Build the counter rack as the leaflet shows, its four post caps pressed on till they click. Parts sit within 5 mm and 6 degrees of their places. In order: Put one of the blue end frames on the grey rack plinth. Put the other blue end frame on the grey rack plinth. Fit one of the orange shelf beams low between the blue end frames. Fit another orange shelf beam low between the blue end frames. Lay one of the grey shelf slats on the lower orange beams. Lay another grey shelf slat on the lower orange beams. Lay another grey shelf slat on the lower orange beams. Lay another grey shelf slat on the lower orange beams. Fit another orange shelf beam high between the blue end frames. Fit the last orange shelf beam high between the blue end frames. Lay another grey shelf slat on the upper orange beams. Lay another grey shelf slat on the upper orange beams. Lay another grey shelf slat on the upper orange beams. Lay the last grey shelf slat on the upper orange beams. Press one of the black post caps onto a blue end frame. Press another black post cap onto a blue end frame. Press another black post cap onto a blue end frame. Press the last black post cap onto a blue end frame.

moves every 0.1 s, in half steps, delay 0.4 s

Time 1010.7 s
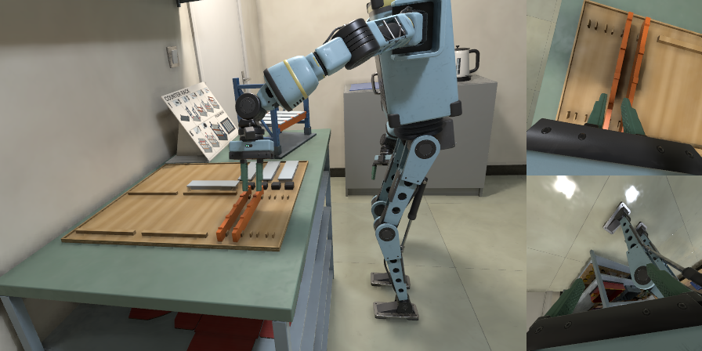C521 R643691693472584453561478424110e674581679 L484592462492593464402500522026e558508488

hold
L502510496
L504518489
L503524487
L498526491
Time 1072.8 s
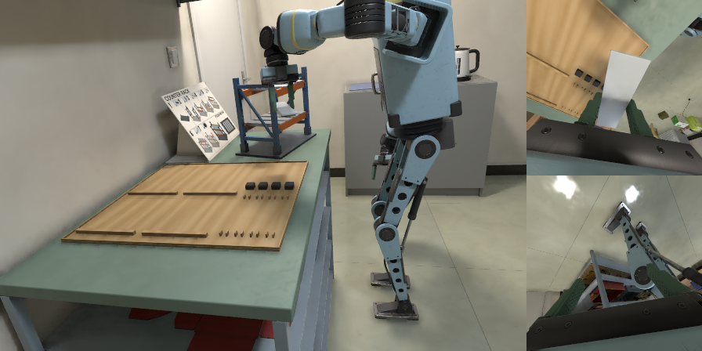C521 R643691693472584453561478424110e674581679 L510547524506596472598501522043e562491486

L478442586499472498500e463432580
L475448591500472500500e465440586
L476456596500472500500e465458589
L474464597499474498500e463476593
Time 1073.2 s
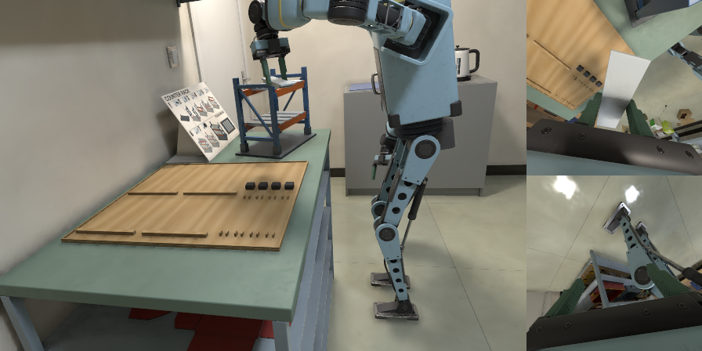C521 R643691693472584453561478424110e674581679 L507530539512596475591499541043e553480498

L474466597499474498500e468478599
L474472600499472498500e476474609
L475484601499472498500e478484614
L474512597499474498500
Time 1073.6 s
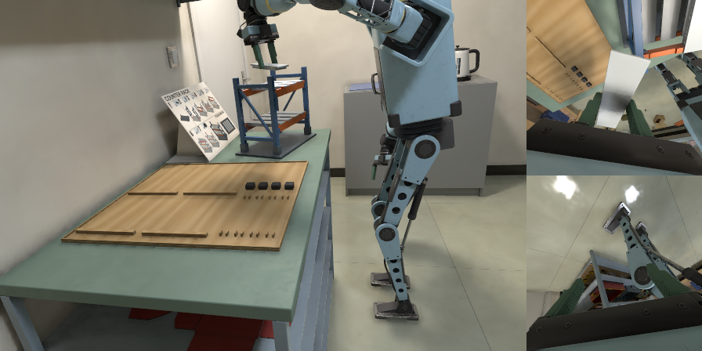C521 R643691693473584453561478424110e674581680 L502521556518596477582498557043e547471513

L477538587497474500500
L483574561496474498500
L491590533496476498500
L497584513499482498500
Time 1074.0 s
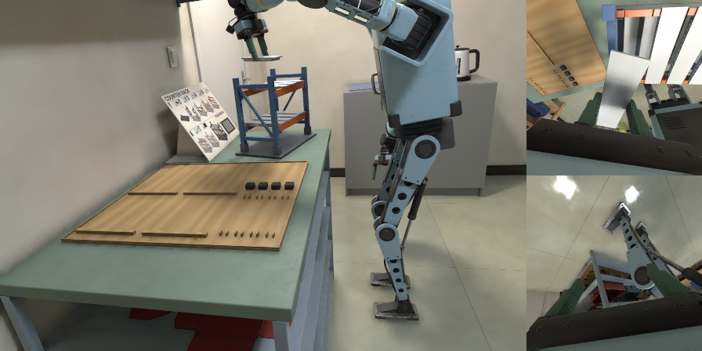C521 R643691693472584453561478424110e674581679 L495516581525595481566498575043e540468542

L500564503500490500500
L502534499
L502512499
L500500500
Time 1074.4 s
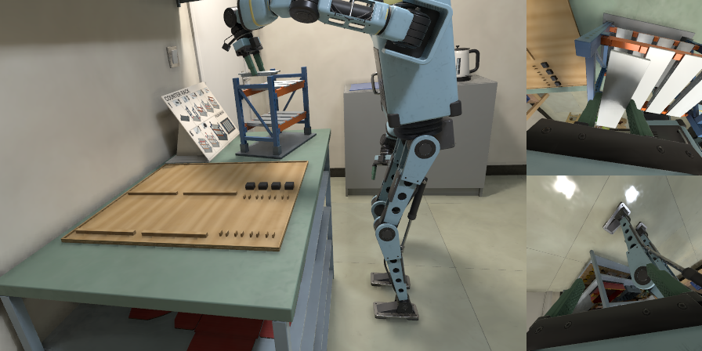C521 R643691693472584453561478424110e674581680 L493532590530594482553499585043e536476551

hold
hold
L500504500
L502510499500498500500
L502512499
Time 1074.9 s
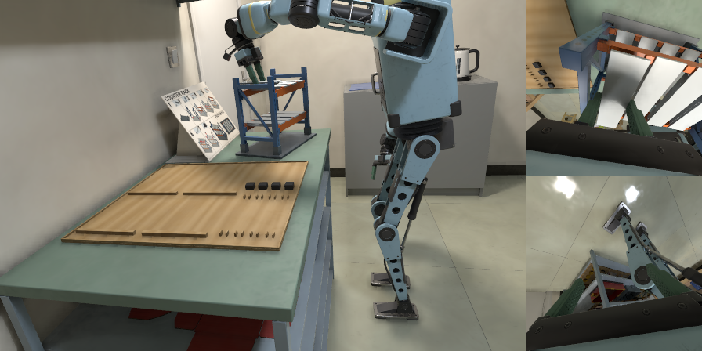C521 R643691693472584453561478424110e674581680 L493538590530594483551499586043e535480550

L502512499
L503514500
L501516502
L500516500
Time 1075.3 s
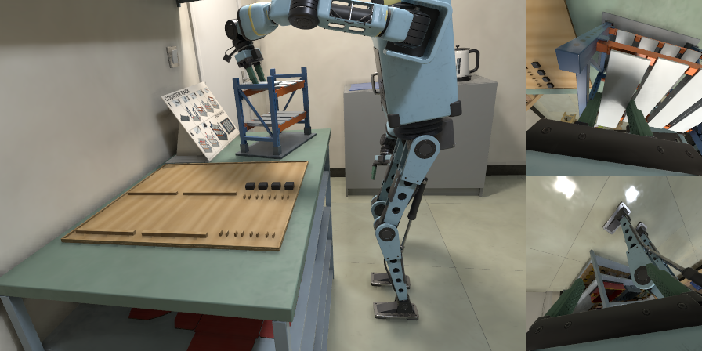C521 R643691693472584453561478424110e674581680 L493540590530594484550499587043e535481550

L500516500
L500510500
hold
hold
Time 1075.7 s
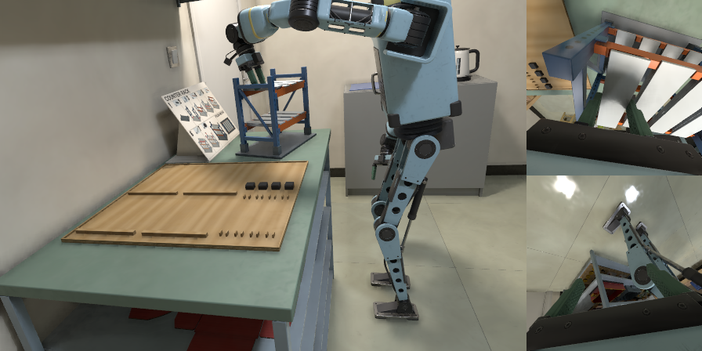C521 R643691693472584453561478424110e674581680 L493544590530594484550499587043e534482549

L500502500500500500510
L500502500500500500506
L500500500
hold
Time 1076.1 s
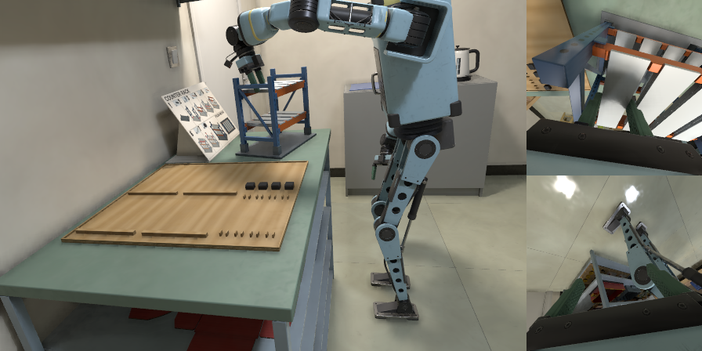C521 R643691693472584453561478424110e674581680 L493545590530594483550499587043e534483549

hold
hold
L500474500
L500448500500500500486
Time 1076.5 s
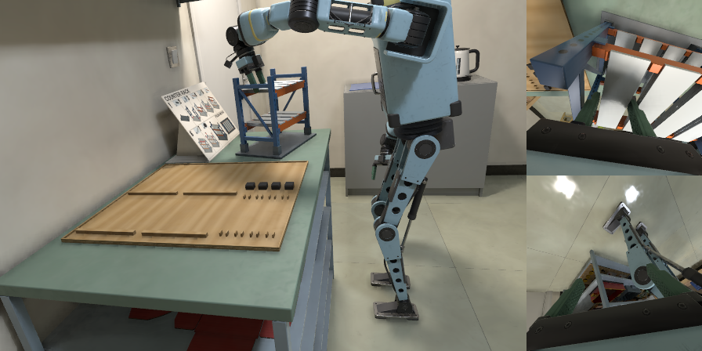C521 R643691693472584453561478424110e674581680 L493545590530594483550499587049e534483549

L506428492500498500500e512460493
L518424477500494500500e517452473
L536436452500494500500
L550458429500494500500
L559486414500492497500
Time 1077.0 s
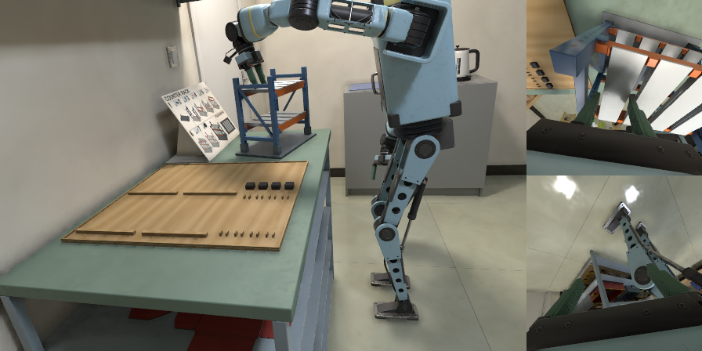C521 R643691693472584453561478424110e674581679 L494537590530594484550499587041e535478549

L559498412502492499500
L551514411500494500500
L540530407499494498500
L527544407499492498500e533520418
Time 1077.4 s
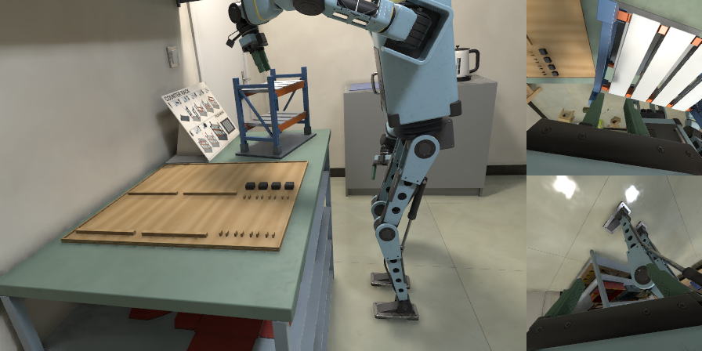C521 R643691693472584453561478424110e674581680 L501526581530594485547500588035e539471536

L515550409500492500500e530522430
L506558414500494500500
L498564416499494498500
L492566418499494498500
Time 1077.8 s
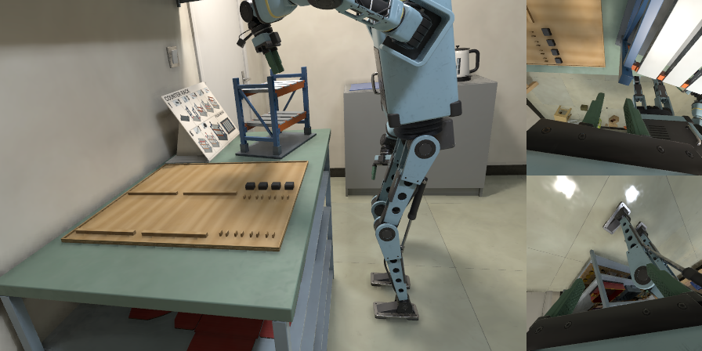C521 R643691693472584453561478424110e674581680 L513530559531594487541499591035e549472509

L489568421500494500500
L487570425500494500500e516550463
L486570423500494500500
L486570423500494500500
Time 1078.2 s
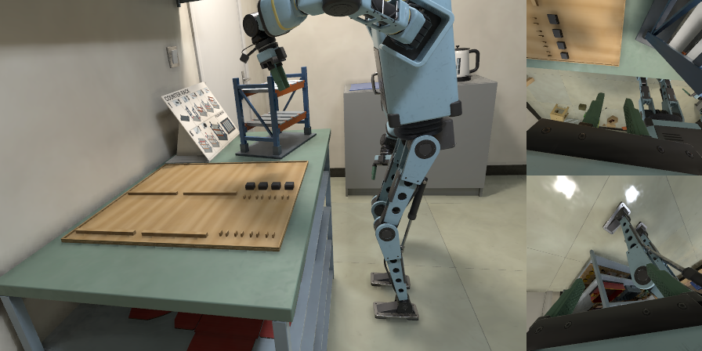C521 R643691693472584453561478424110e674581680 L514543540532594488537499593035e554480497

L484570425500492500500e512544480
L484572425498492501500
L486572423498494501500
L484572425501494502500
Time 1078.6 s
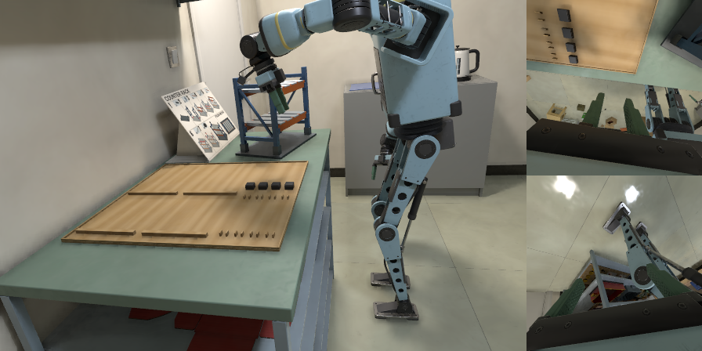C521 R643691693472584453561478424110e674581679 L511558523533594490532499595035e557489490

L484570425501494502500e500542497
L485570426498494501500
L489570431498494501500
L497566453
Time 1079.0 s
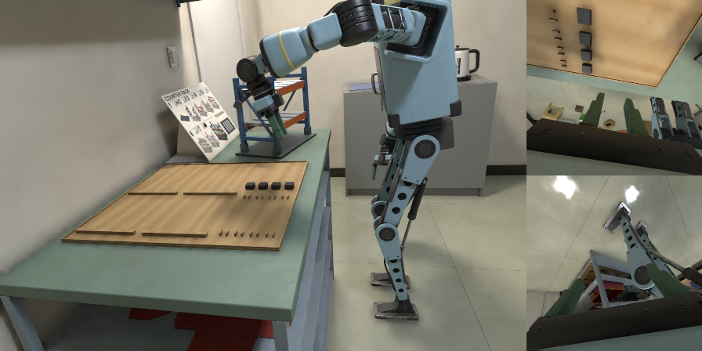C521 R643691693472584453561478424110e674581680 L508574506534594491527499596035e558498488

L505556475
L505532491
hold
hold
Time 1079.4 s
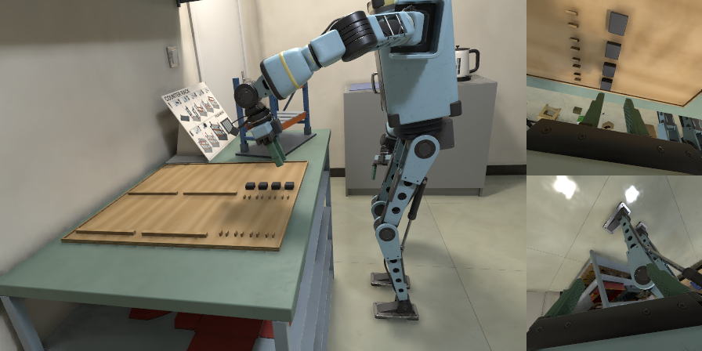C521 R643691693472584453561478424110e674580680 L506587492534594493523499597035e557505489

L501500502500498500500
hold
L503504500
L509508498
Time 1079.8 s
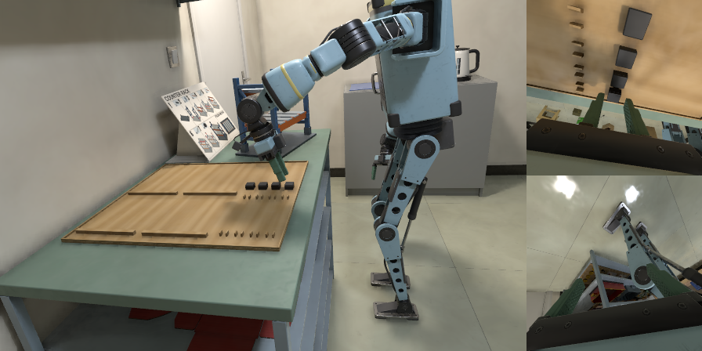C521 R643691693472584453561478424110e674580680 L507595488533594493522500597035e556508490

L513518497
L513528497
L512532498
L509526498
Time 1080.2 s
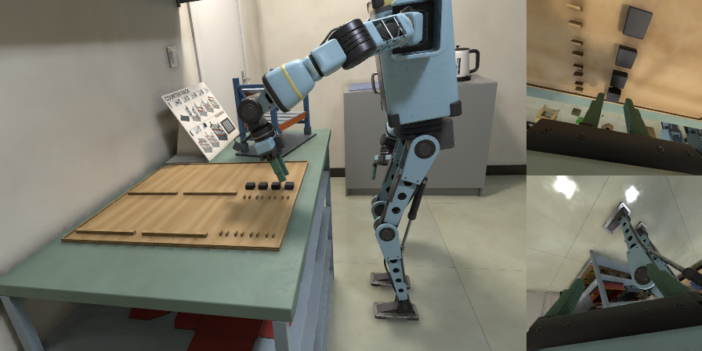C521 R643691693472584453561478424110e674580680 L507596488534594493522499598035e557508489

L504514499
hold
L500500500
L500500500500498500465
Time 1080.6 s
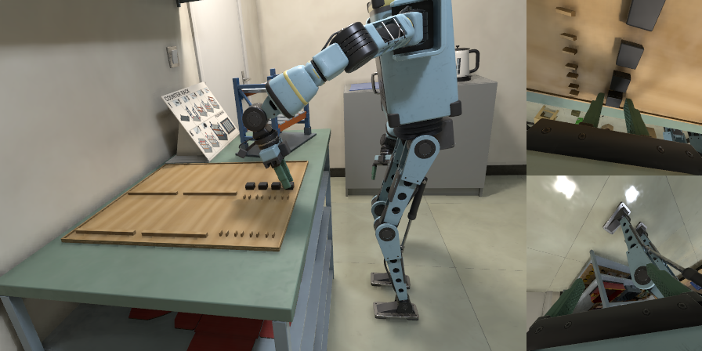C521 R643691693472584453561478424110e674580680 L510601488534594493522500598035e557510489

hold
hold
hold
hold
hold
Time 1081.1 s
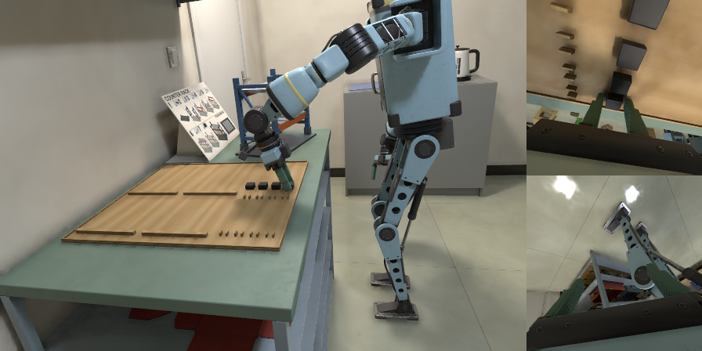C521 R643691693472584453561478424110e674580680 L510602488534594493521500598028e557511489

L501474502
L504450507
L513440534500494500500
L523444562498486501500
L528446581500482503500
L532448588501480502500e518474485
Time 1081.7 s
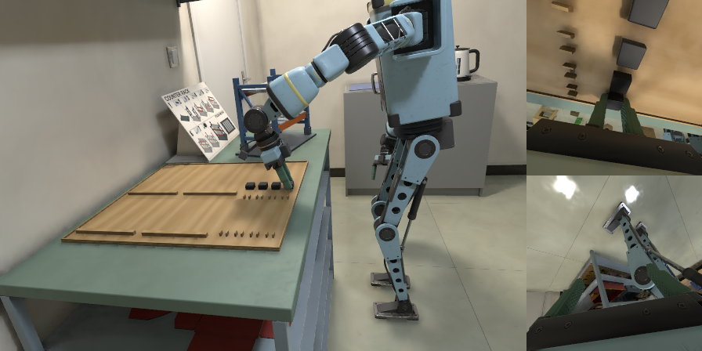C521 R643691693472584453561478424110e674580680 L510599488533594493521500598024e559508487

L532448591501478502500
L532446591500478500500
L533446590500480500500
L532448591501480502500
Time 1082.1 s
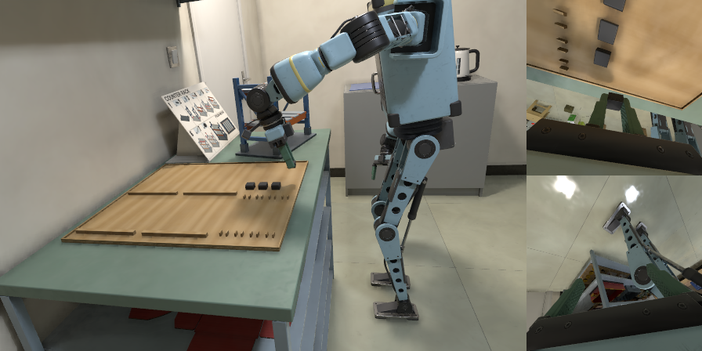C521 R643691693472584453561478424110e674580680 L514588500532595495512501599024e563504483

L532448591501480502500
L532448591500480500500
L529448591500478500500e482476515
L526448593500478500500e475468523
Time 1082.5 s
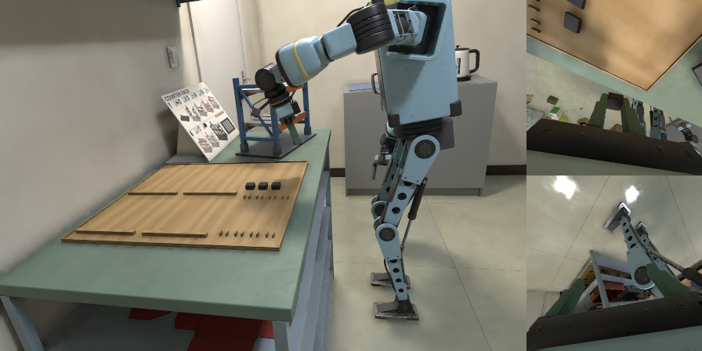C521 R643691693472584453561478424110e674580680 L521576519531595500497501600024e566500481

L521448594501480502500
L516446594501480502500
L509450594502480499500
L503448597502480499500
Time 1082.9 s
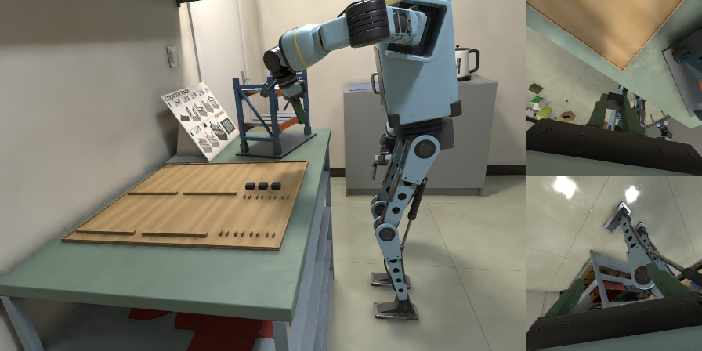C521 R643691693472584453561478424110e674581680 L528564542529596506479501598024e562495485

L497448596500478500500
L491448596501478502500e460462562
L484450597503480500500e463460568
L480452595502480499500
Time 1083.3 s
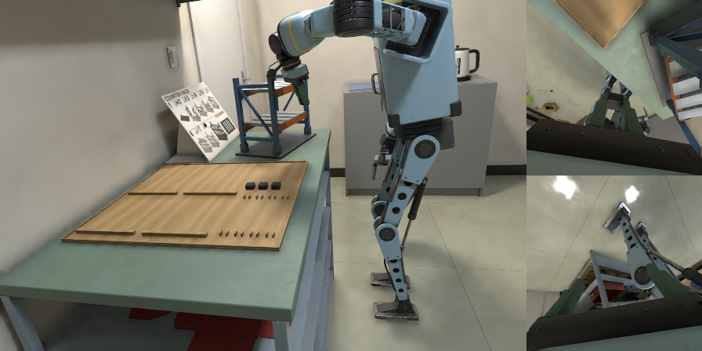C521 R643691693472584453561478424110e674581680 L531553560527596510466500594024e556490491

L476452596501480502500
L471454597501480502500
L470454595502480499500
L470452595502480499500
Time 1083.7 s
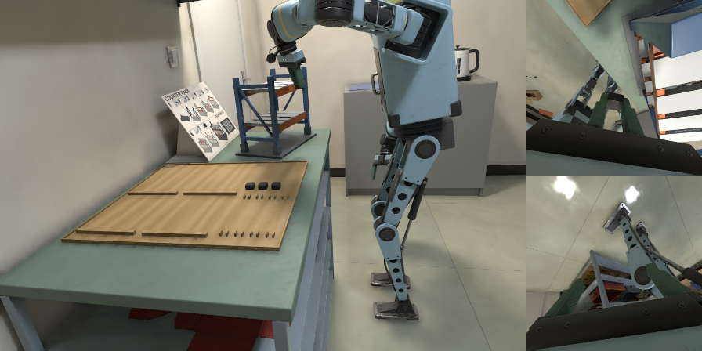C521 R643691693472584453561478424110e674581679 L528541584525596515450500587024e545480509

L470454592503480500500
L472454594503478500500
L470454595503478500500
L469456597503480500500
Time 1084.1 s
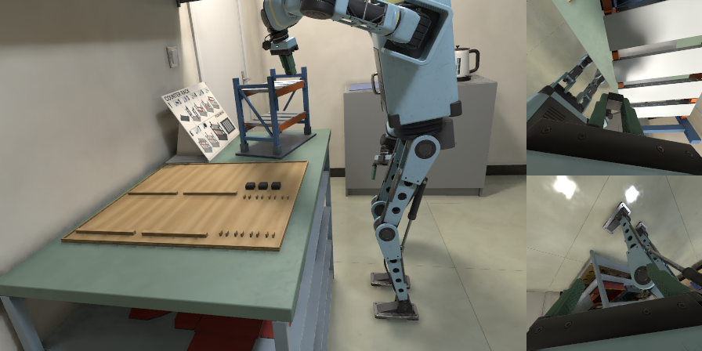C521 R643691693472584453561478424110e674581679 L523531602523595518439500579024e541476522

L470460598503480497500
L470472598503480497500
L470500592503480500500
L474528581503480500500
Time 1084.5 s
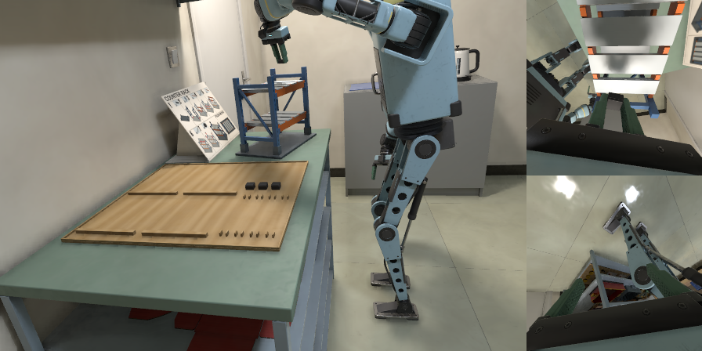C521 R643691693472584453561478424110e674581679 L515520625520595524426499567024e538471547

L483550548502486499500
L493558516502492499500
L497538500
hold
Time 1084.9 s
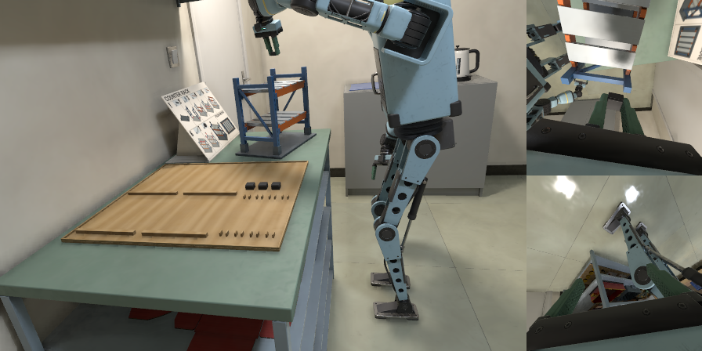C521 R643691693472584453561478424110e674581679 L509516644519594528418500557024e539472564

hold
hold
L498510501
L497518500
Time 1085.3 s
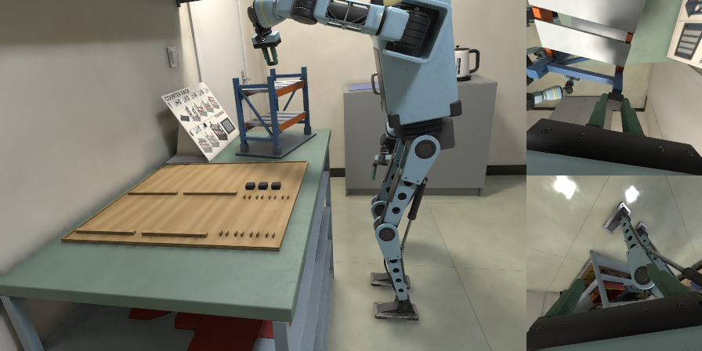C521 R643691693472584453561478424110e674581679 L507526650518594530414500551024e538478569

L497522500498498501500
L500520500
L500512500500500500500
hold
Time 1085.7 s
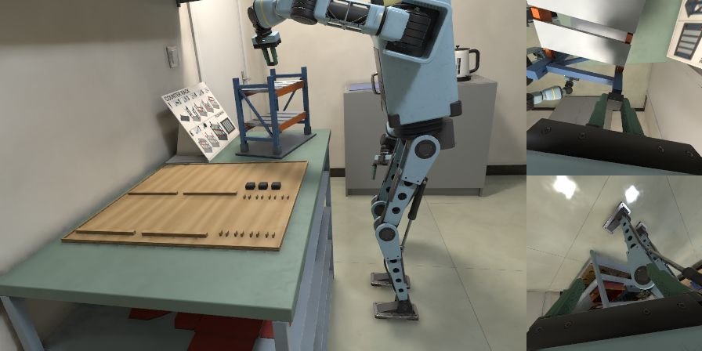C521 R643691693472584453561478424110e674581679 L507527650518594530414500551024e538479569

L500500500
hold
hold
hold
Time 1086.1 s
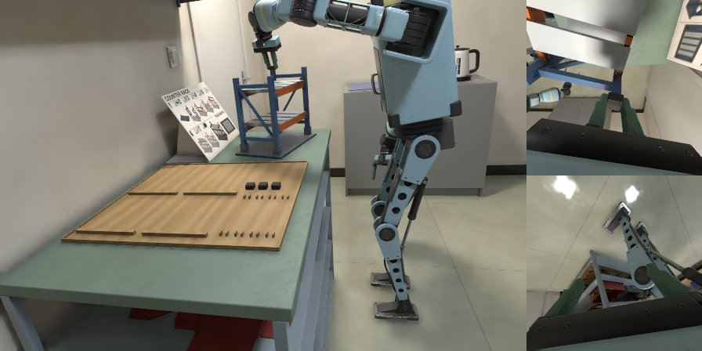C521 R643691693472584453561478424110e674581679 L506530650517594529414500550024e538479569

L500506500e502496499
L500514500e502498499
L500518500
L500518500
L500520500
hold
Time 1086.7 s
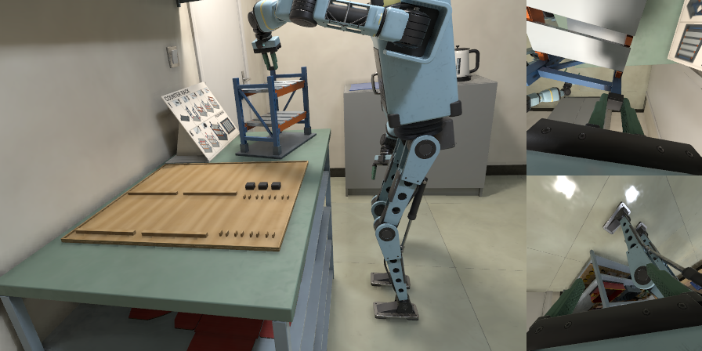C521 R643691693472584453561478424110e674581679 L506531650517594530414500550024e538479569

L502512499
L502504499
L503500500
L503494500
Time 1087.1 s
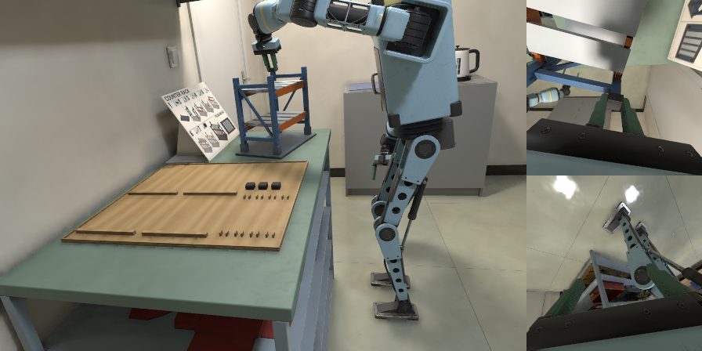C521 R643691693472584453561478424110e674581680 L506532650517594530414499550024e538480569

hold
hold
L500494500
hold
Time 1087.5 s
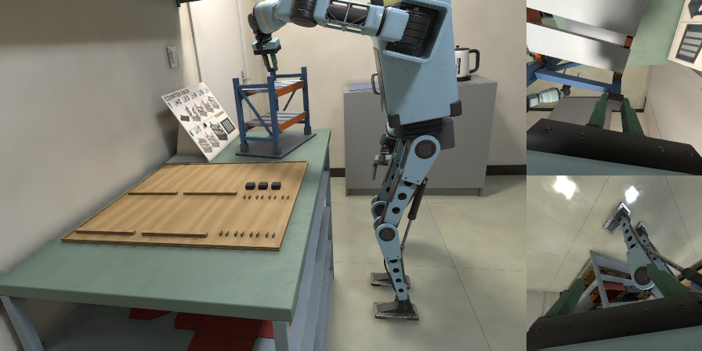C521 R643691693473584453561478424110e674581679 L506532650517594530414500550024e538479569

hold
L500498500500500500513
L501500502
hold
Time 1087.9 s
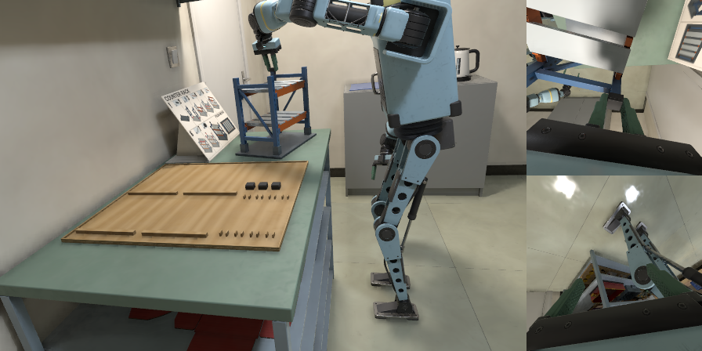C521 R643691693472584453561478424110e674581679 L507532651517594530414500550024e538479569

hold
hold
hold
hold
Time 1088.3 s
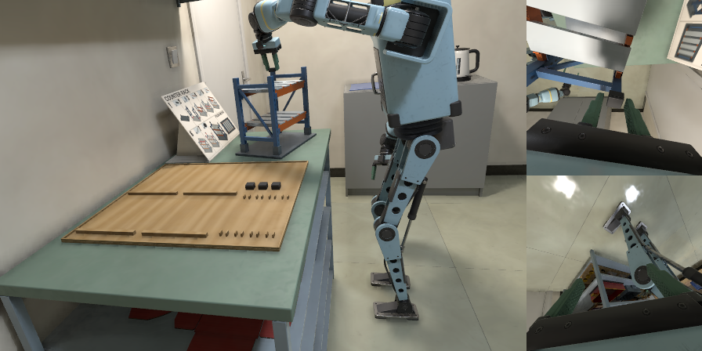C521 R643691693472584453561478424110e674581679 L507531651517594530414499550037e538479569

hold
L501476494
L503454485498502501497
L506460451498514504500
L509484417497526503500
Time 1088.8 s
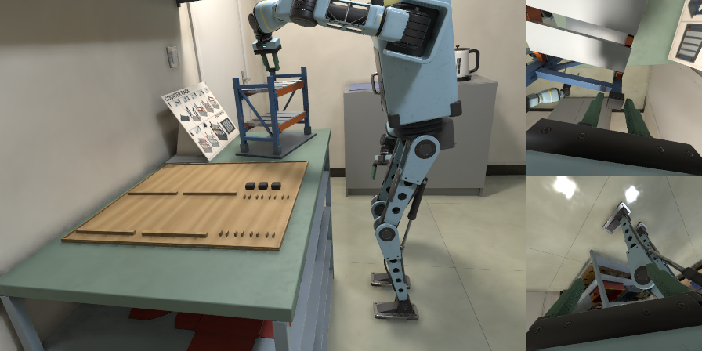C521 R643691693472584453561478424110e674581679 L507532651517594530414500550037e538479569

L510496393497532503500
L511498389497536503500
L513500388497536503500
L514500389496536501500
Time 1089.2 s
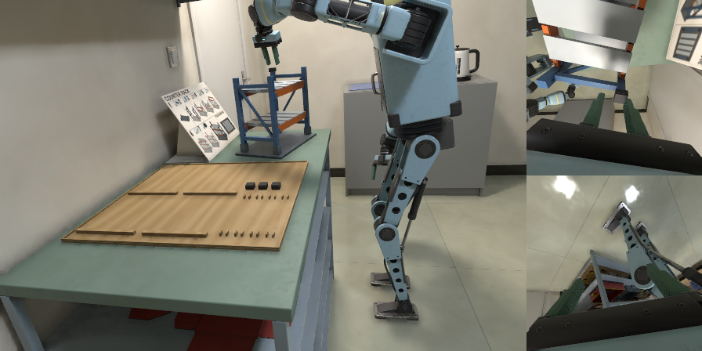C521 R643691693472584453561478424110e674581680 L508525641518595527419499559034e538475560

L513500388496536501500
L512500386497536500500
L512500386497536500500
L511502389496536498500e522506424
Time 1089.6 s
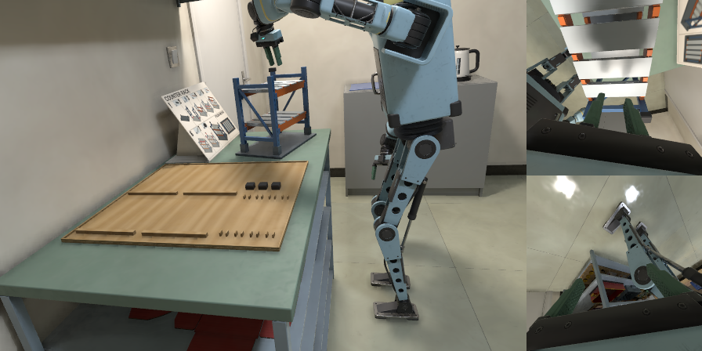C521 R643691693472584453561478424110e674581679 L511525616521596520437498578034e537474540

L509506389496536498500e523510428
L506510388497536497500e525516430
L503520388499536496500e526520434
L500526391499536496500
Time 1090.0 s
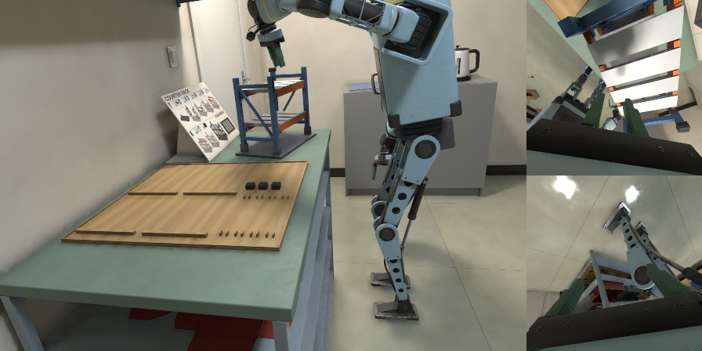C521 R643691693472584453561478424110e674581679 L513525595525596513458499591034e540475525

L495534395499536496500
L491542398499536496500
L486548402499536496500
L484556406499534496500
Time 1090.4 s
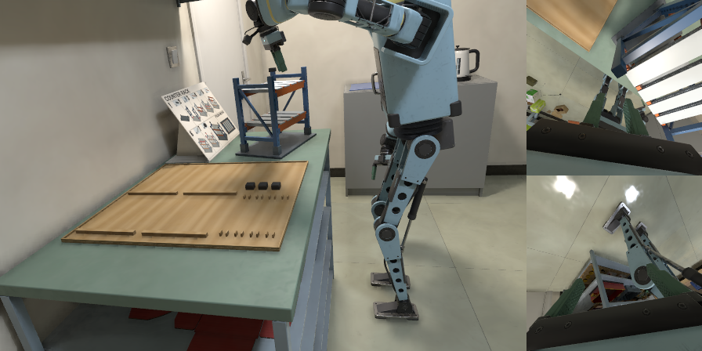C521 R643691693472584453561478424110e674580680 L515529567529596504487500599034e547480507

L481564412499526496500
L476568416500518497500
L473570421e510524481
L473572424500502500500
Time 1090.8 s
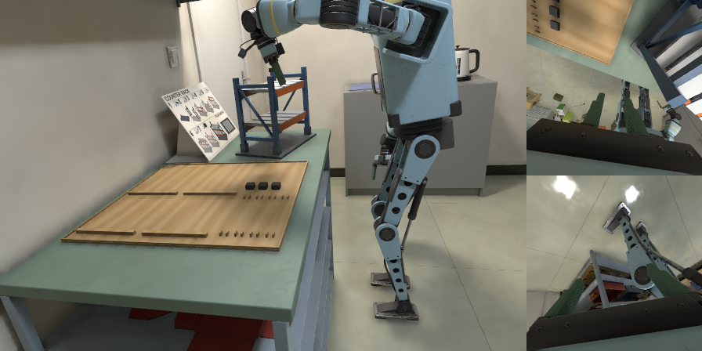C521 R643691693472584453561478424110e674580680 L512539546532595495514500599034e551487497

L473572424
L474572422
L473572424
L473574424
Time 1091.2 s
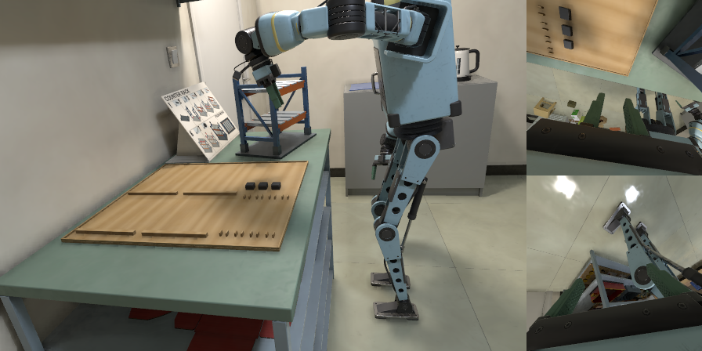C521 R643691693472584453561478424110e674581680 L508553530533594493521500598034e553492494

L473574424
L473572424
L473572427
L475572430
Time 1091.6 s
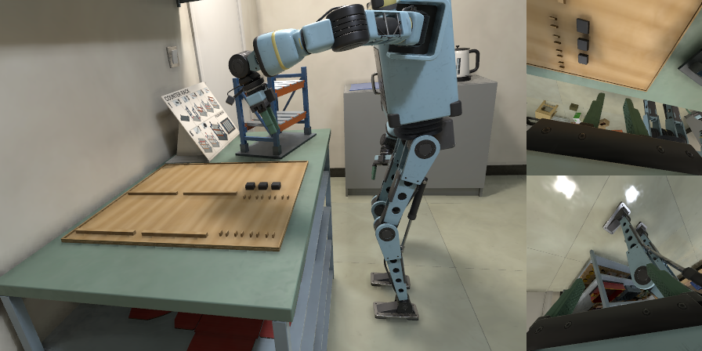C521 R643691693472584453561478424110e674581680 L502569513534594493521500598034e554499492

L487568451
L502558475
L505534491
hold
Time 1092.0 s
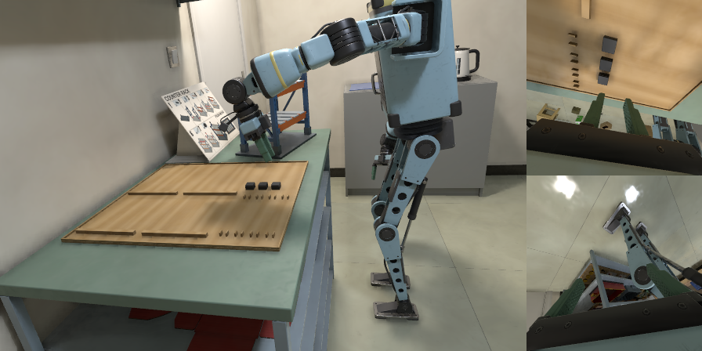C521 R643691693472584453561478424110e674581680 L497587494534594493521500598034e550509497

hold
hold
L504508499502500499500
L509518498
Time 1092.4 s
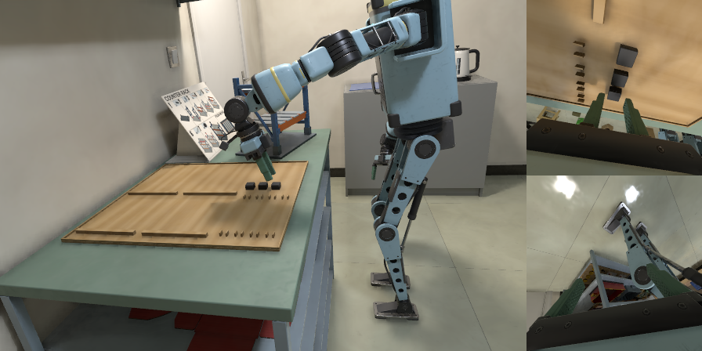C521 R643691693472584453561478424110e674581680 L497595490534594493521500598034e549513498

L512528498
L512532498
L510528499e500506503
L507520499
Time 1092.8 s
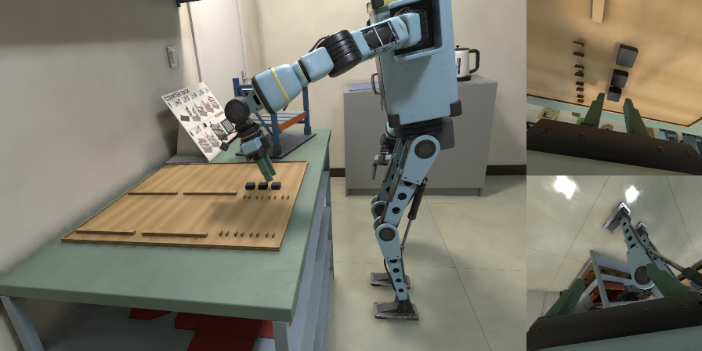C521 R643691693472584453561478424110e674581680 L498596490534594493521499598034e549514498

hold
L502504499
hold
L500500500500500500466
